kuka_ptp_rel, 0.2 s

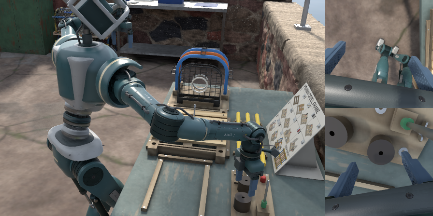R joints 96 103 -111 87 90 -75 5, 278 -630 96, 1 1 -100, -34 -94 -1, 76. L joints 115 69 -88 102 -75 112 -128, 400 362 359, 0 -1 -100, 26 -97 1, 110. Torso joints 405. Base. Camera -523 -1183 826, 56 71 -43, 79 -61 2

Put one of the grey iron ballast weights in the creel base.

R: PTP_REL {A1 -0.81, A2 -0.68, A3 -1.50, A4 -1.34, A5 0.78, A6 2.28, A7 -0.81}
L: PTP_REL {A1 0.02, A2 0.05, A3 0.01, A4 0.06, A5 0.02, A6 0.01, A7 0.02}
